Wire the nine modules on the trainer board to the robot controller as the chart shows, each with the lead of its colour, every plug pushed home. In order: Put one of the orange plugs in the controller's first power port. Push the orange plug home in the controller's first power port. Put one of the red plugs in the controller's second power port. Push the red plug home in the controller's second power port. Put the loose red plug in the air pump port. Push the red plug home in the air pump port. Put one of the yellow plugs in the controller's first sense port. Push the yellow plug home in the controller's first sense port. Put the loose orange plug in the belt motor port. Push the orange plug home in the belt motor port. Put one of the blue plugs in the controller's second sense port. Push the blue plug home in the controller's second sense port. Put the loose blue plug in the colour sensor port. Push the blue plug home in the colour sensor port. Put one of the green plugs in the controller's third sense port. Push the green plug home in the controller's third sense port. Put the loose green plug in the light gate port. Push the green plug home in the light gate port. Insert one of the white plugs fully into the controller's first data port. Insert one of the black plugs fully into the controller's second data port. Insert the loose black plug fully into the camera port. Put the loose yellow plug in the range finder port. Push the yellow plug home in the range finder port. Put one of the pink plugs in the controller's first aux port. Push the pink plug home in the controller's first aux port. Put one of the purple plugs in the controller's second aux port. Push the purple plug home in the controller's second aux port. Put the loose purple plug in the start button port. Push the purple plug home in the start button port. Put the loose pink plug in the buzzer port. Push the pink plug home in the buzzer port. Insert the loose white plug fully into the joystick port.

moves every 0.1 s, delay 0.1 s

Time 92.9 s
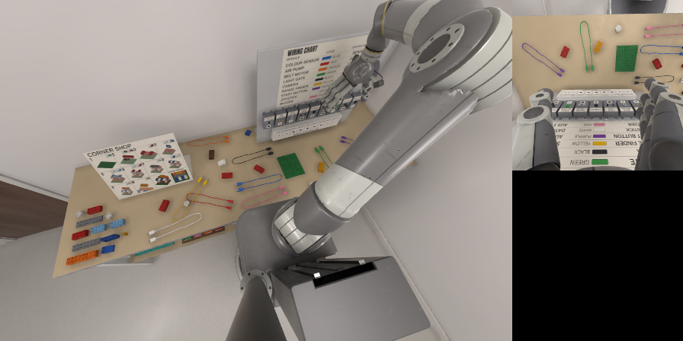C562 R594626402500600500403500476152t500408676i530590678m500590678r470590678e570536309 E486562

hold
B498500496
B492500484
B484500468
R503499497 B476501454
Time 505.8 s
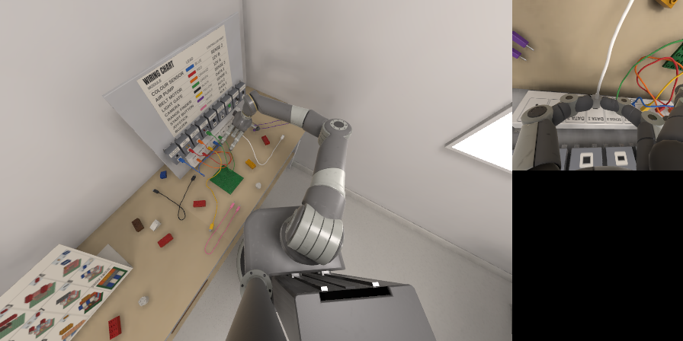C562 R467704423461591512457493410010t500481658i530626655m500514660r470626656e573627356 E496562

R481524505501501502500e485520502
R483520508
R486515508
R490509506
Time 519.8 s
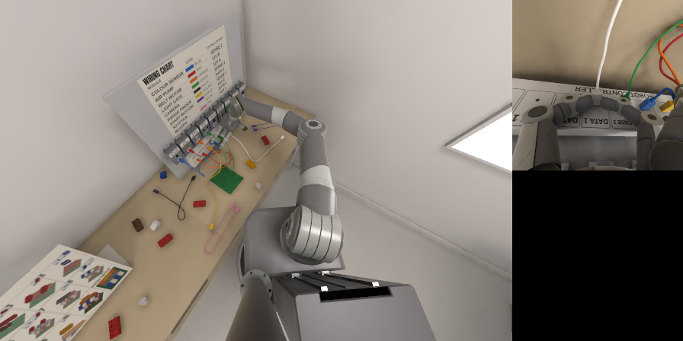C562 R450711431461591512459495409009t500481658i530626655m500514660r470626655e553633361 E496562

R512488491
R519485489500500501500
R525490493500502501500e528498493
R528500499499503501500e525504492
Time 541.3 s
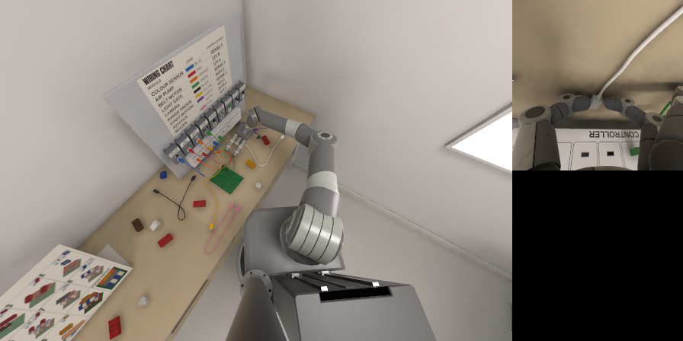C562 R469729431458590513460494409019t500477658i530625657m500520660r470625657e567643355 E496562

Rt500503500m500495500
Rt500499500m500499499
Rt500505497i500496503m500490494r500496503
Rt500511494i500493506m500480488r500493506
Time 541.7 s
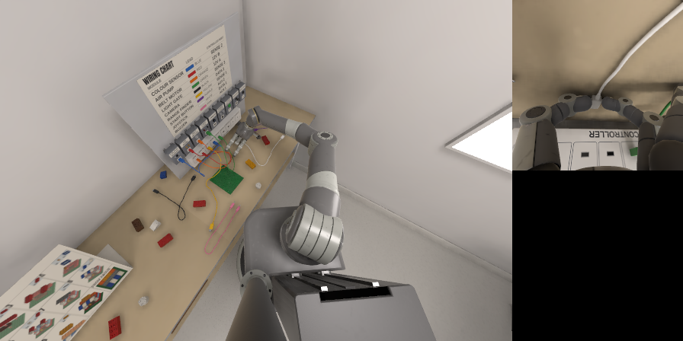C562 R469729431458590512460494409015t500478657i530625657m500517660r470625657e567643355 E496562

Rt500516491i500493506m500475484r500493506
Ri500492506m500478486r500492506
Rt500517491i500492506m500475485r500492506
Rr500492506
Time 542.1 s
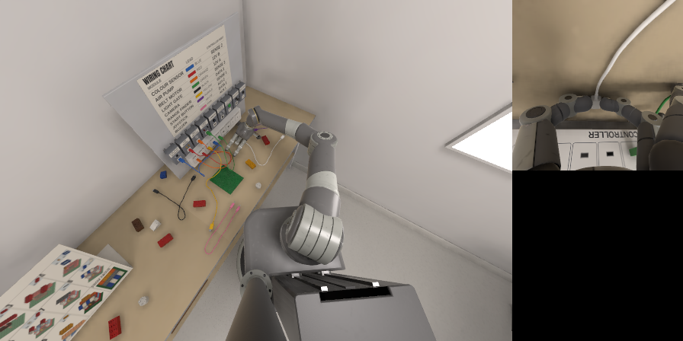C562 R469729431457590512460493409010t500480657i530622659m500513658r470615665e566643355 E496562

Rt500517491i500492506r500492505
Rm500474484r500492505
R500502501501500500500t500518490r500492505
R500502500i500492506r500492505
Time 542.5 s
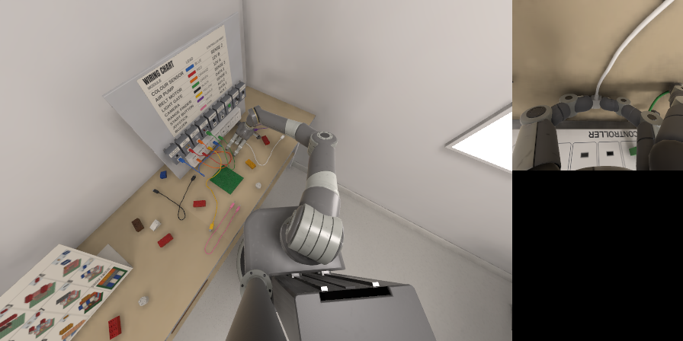C562 R469729431457590511460492409010t500480657i530620660m500513659r470606671e566643355 E496562

R501500499
R503497499
R505493498i500492506m500473483r500499500
R507488496i500492505e512498496
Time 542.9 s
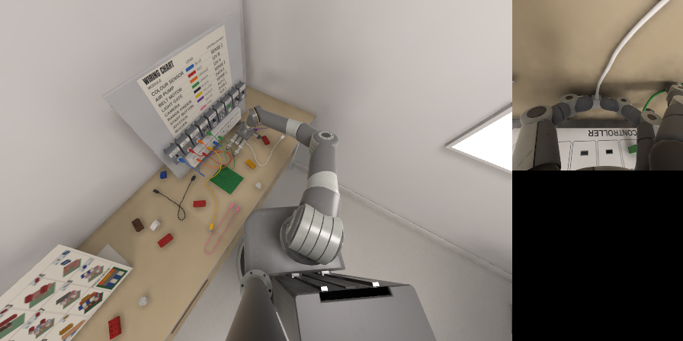C562 R470728430457590511460492409010t500481658i530616664m500514659r470599675e567642355 E496562

R509484495i500492505m500473482r500499500e514495496
R509483494t500515492i500492505m500477486r500496501
R509483495t500512494i500492505m500482490r500494503
R507486495t500509496i500492505m500486493r500494503
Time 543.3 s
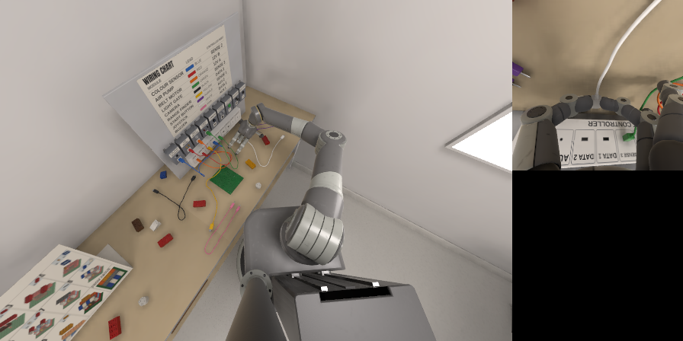C562 R474721428457590512460494409010t500480658i530605670m500514660r470596676e573640353 E496562

R505491497i500491504r500496501
Ri500491504r500499500
hold
hold
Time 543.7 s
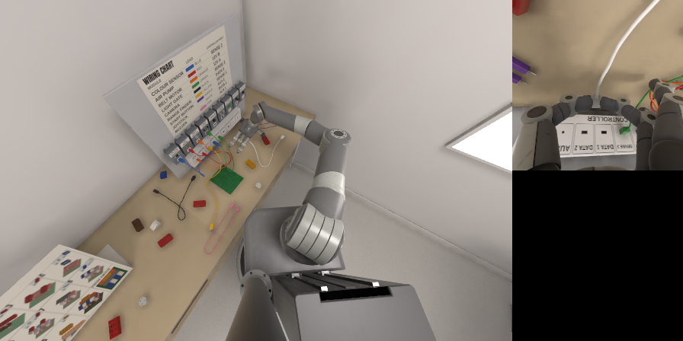C562 R476718427457590512460493409010t500480658i530595676m500514660r470592677e576637352 E496562

Ri500500501r500502499
Ri500508496r500508496
Ri500516491r500516491
Ri500516491r500516491
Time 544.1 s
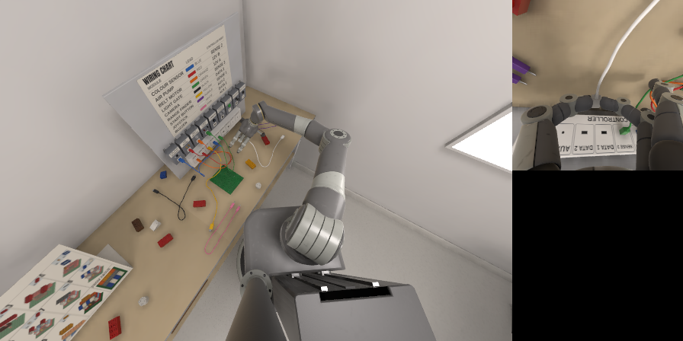C562 R475718427457590512460493409010t500480658i530598675m500514660r470597675e576637352 E496562

Ri500516490r500516490
Ri500515489r500514490
Ri500513490r500511492
Ri500509493r500508494
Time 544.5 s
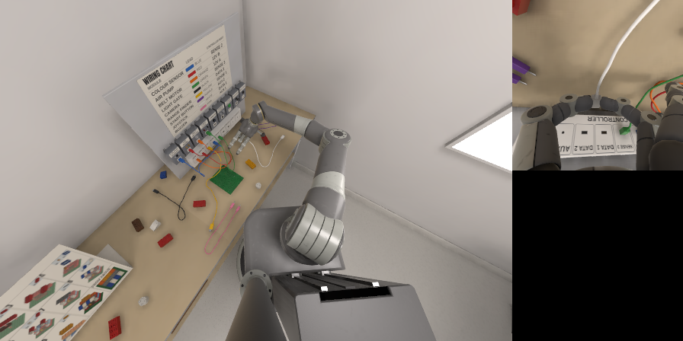C562 R475718427457590512460493409010t500480658i530619662m500514660r470617663e576637352 E496562

Ri500506495r500505496
hold
hold
R499493500
R498484500
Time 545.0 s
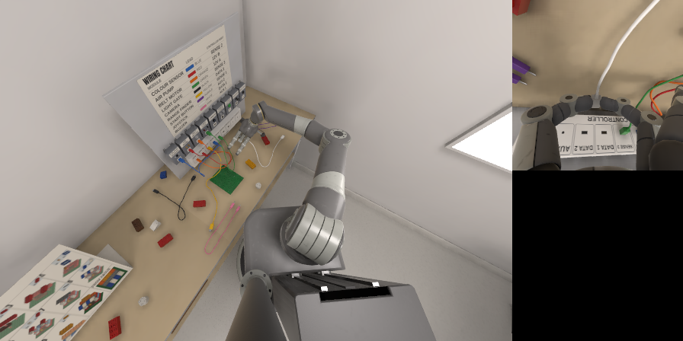C562 R475718427457590512460493409010t500480658i530626655m500514660r470623658e576637352 E496562

R496473499500500499500e500486503
R494465498499500498500e497481505
R488469494498501498500
R484479492499502498500
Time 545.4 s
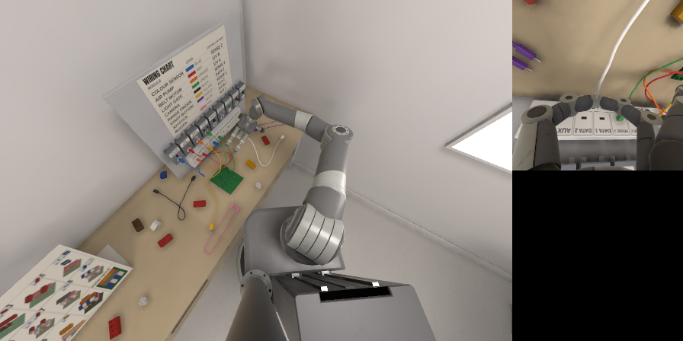C562 R474708426459590512460494409010t500480658i530627655m500514660r470624657e576631354 E496562

R480496491499502499500
R478511494500502500500
R478521500500502501500e484516504
R480524505501501502500e484520503
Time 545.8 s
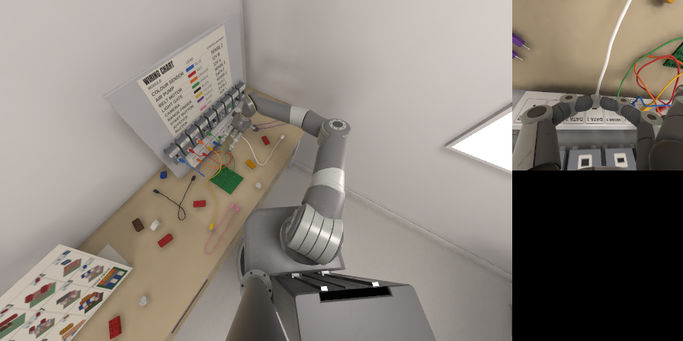C562 R465705423461591512457493410010t500480658i530627655m500514660r470624657e571628356 E496562

R483520507e485516502
R486514508
R490509507
R494506504
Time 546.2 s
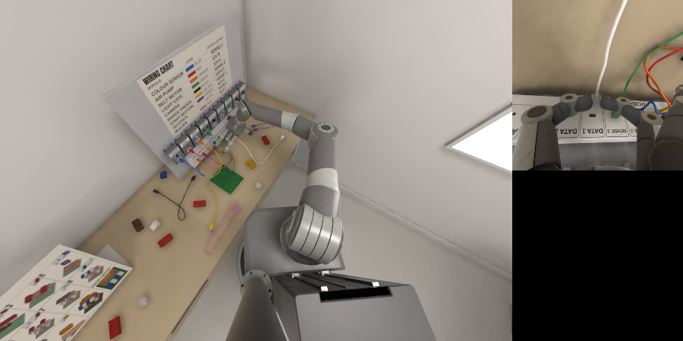C562 R458713426459590513456493410010t500480658i530627655m500514660r470624657e563634358 E496562

hold
R500500500
hold
hold
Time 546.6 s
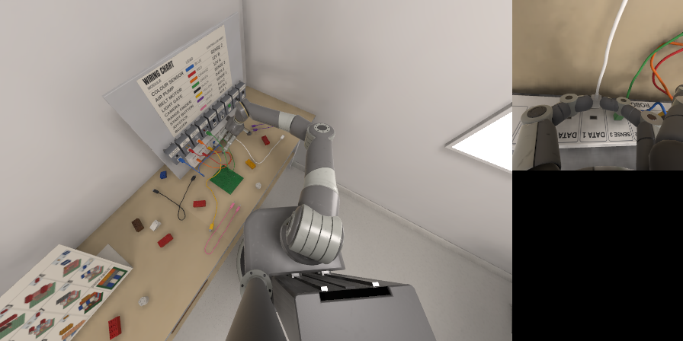C562 R456715427459590513456493410010t500480658i530627655m500514660r470624657e561635358 E496562

R500500500
R498498501501501500500
R495494502503501498500
R493492503504500498500
R493494504
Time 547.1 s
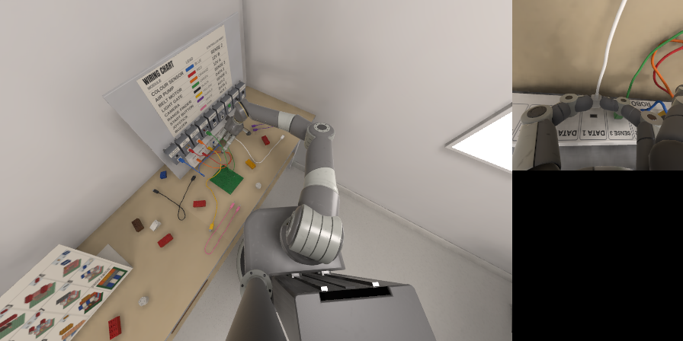C562 R455714427460590515455495411010t500480658i530627655m500514660r470624657e561634358 E496562

R496497504
R497498503
R498498501
R499499500
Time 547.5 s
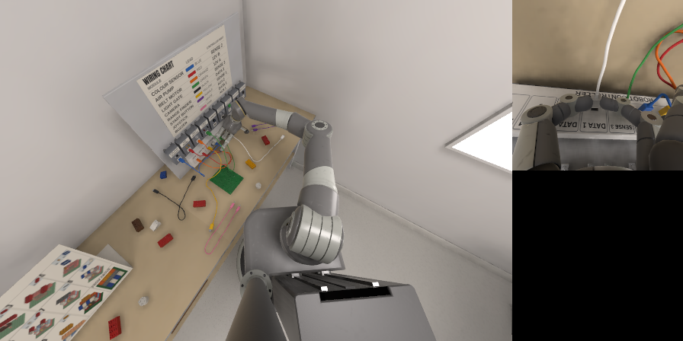C562 R453712429461590517455497411010t500480658i530627655m500514660r470624657e558633359 E496562

hold
hold
R500500501497500501500
R500499501495499502500
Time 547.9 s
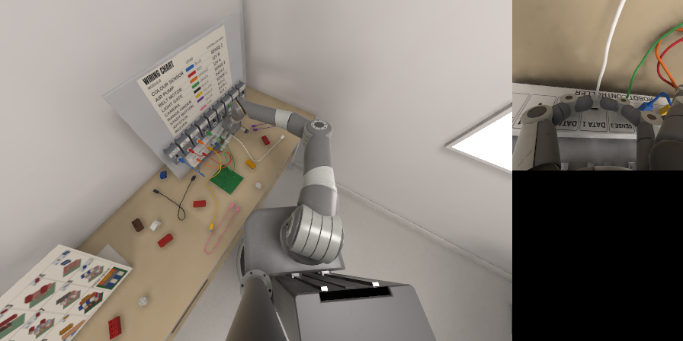C562 R453712429461590516455497411010t500480658i530627655m500514660r470624657e558632360 E496562

hold
R500499501
R499499501
R498500501
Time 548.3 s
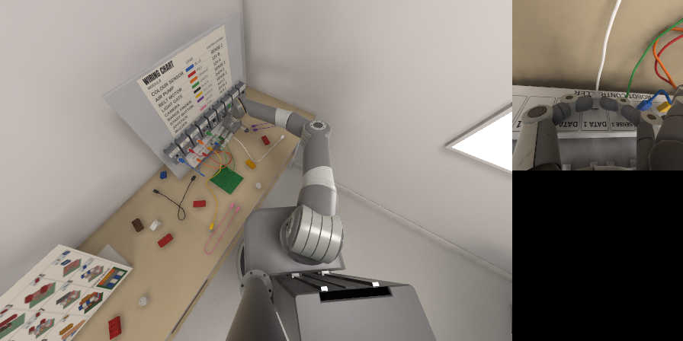C562 R453712429459590513456493410009t500481658i530627655m500513660r470624657e557633360 E496562

R498500501
R498499501501500499500
R498500501500500500500
R497500501498500502500
